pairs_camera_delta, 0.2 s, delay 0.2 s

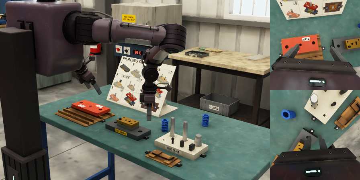R 65 125 1570, -1 95 30, -1 30 -95, 26. L -221 -5 1807, 41 73 55, 58 26 -78, 110. Base. Camera 724, 0 -95 -31

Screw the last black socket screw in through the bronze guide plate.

R: position x=+47 y=+17 z=-34 rotation rx=+0.4 ry=-40.4 rz=-13.3 | L: position x=+0 y=+0 z=+0 | base forward=+0 left=+0 turn_left=+0.0
